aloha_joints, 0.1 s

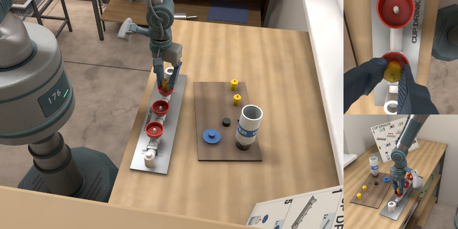R joints -18 37 118 -1 24 -67, 478 147 96, 0 -1 -100, -100 7 0, 24. Torso joints 266. Base. Camera 763 -561 795, -22 62 -75, 94 33 0
[-0.320, 0.653, 2.063, -0.019, 0.425, -1.166, 0.26, 0.266, 0.000, 0.000, 0.000]

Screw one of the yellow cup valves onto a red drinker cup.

[-0.327, 0.654, 2.062, -0.009, 0.416, -0.663, 0.00, 0.266, 0.000, 0.000, 0.000]
